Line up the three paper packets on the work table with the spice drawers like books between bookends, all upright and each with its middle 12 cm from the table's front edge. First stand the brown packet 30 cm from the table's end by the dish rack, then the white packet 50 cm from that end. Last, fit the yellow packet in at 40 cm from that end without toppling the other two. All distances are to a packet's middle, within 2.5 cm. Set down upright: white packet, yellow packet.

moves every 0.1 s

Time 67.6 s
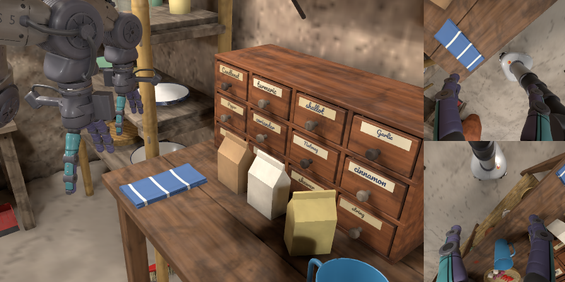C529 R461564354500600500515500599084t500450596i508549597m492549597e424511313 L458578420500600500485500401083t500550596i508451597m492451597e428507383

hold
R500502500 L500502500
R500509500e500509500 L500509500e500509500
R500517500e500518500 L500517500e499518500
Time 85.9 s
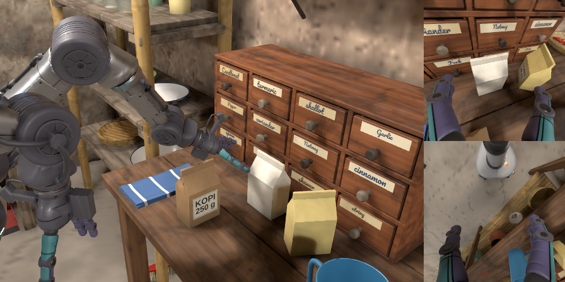C529 R457584334500600500515500599084t500450596i508549597m492549597e418528297 L513603427584551519524498403083t500557592i508444593m492444593e447539398

L512507496501482500500
L513508498501482499500
L513508499501483499500
L512508501501484500500
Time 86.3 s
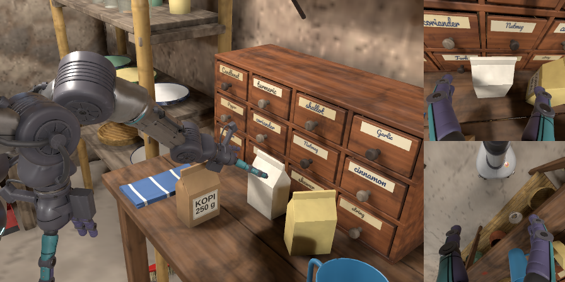C529 R457584334500600500515500599084t500450596i508549597m492549597e418528297 L519607427574550544551500414083t500557592i508444593m492444593e453549383

L511507502501486500500
L507504501500492500500
hold
hold
hold
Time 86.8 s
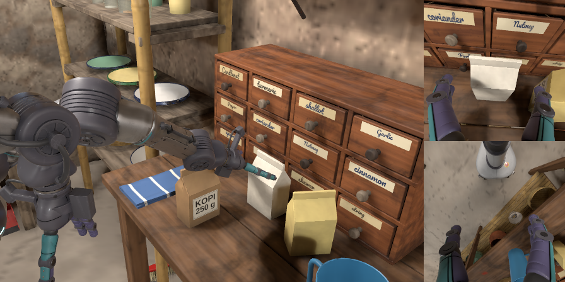C529 R457584334500600500515500599084t500450596i508549597m492549597e418528297 L522609427569550551559500420083t500557592i508444593m492444593e455556377

hold
hold
L507505506t500498501i500501500m500501500
L514510511t500496502i500502501m500503501
L515511511t500499501i500500501m500501500
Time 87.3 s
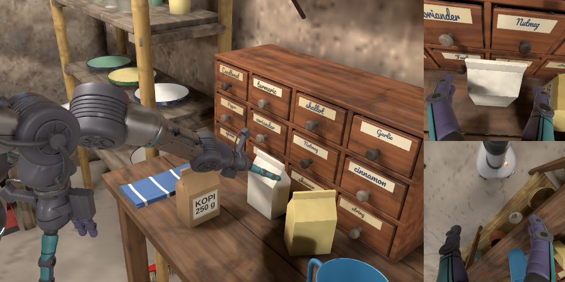C529 R457584334500600500515500599084t500450596i508549597m492549597e418528297 L526612430569550551559500420083t500555593i508445593m492446593e457559380

L513510510t500497501i500501501m500501501
L511508508t500498501i500502501m500501501
L509506506t500501499i500501500m500499500
L505503504
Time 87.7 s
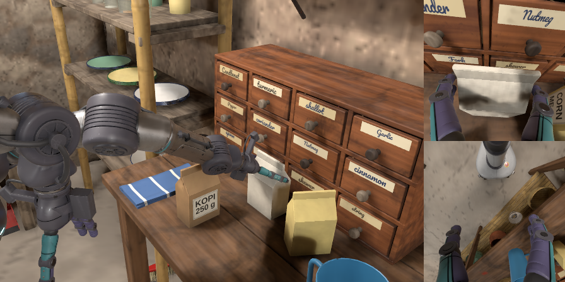C529 R457584334500600500515500599084t500450596i508549597m492549597e418528297 L530615433569550551559500420083t500553594i508447594m492446594e460565385

hold
Lt500501500
hold
Lt500497502i500501501m500501501
L500500500t500494504i500504503m500505503
L501501501t500491503i500508503m500508503
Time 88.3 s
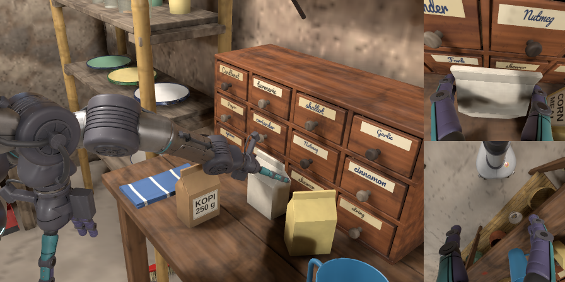C529 R457584334500600500515500599084t500450596i508549597m492549597e418528297 L530615434570550551559500419083t500552595i508447595m492447595e460565385

Lt500489502i500511503m500511503
Lt500488500i500512501m500512501
Lt500493500i500511500m500511500
Li500505500m500505500
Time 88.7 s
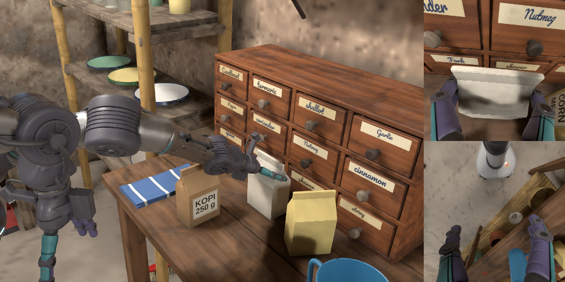C529 R457584334500600500515500599084t500450596i508549597m492549597e418528297 L530615434569550551559500420077t500545595i508458596m492457596e460566385

Lt500502501i500506501m500506501
Lt500499501i500503501m500503501
Lt500495502i500506501m500506501
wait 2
L500499500
